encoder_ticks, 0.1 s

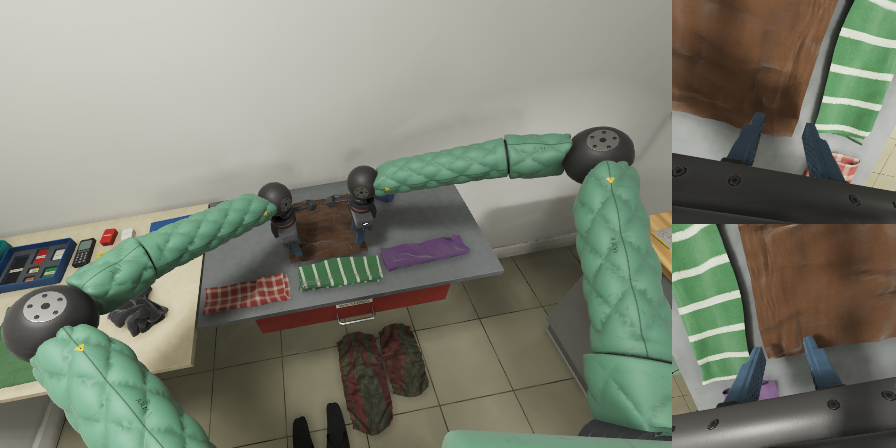R joints 112 30 -116 100 -71 66 -22, 785 -44 824, 1 11 -99, 100 -9 0, 44. L joints 114 37 -120 100 -68 67 -42, 802 141 824, -2 -12 -99, -100 9 1, 44. Torso joints 462. Base. Camera 145 148 1645, 64 -13 -75, -28 -96 -7
3322,2387,725,3188,1242,2804,1793,44,3344,2466,682,3181,1271,2811,1576,44,462,0,0,2048

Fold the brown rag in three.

3326,2378,719,3170,1248,2805,1787,47,3341,2456,684,3158,1275,2822,1558,47,460,0,0,2048
